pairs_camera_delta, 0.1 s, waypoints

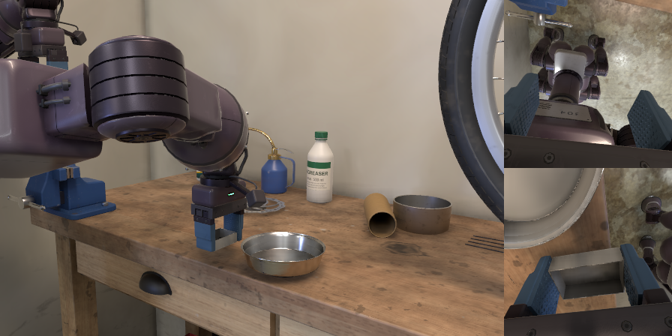R -59 128 876, -1 98 18, -61 14 -78, 64. L -428 -179 980, 0 98 19, 79 12 -60, 94. Camera 335, 0 -98 -19

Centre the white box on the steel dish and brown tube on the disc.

R: position x=+9 y=-15 z=-5 rotation rx=-0.1 ry=-0.7 rz=+0.2 grip=-3 | L: position x=+0 y=+0 z=+0
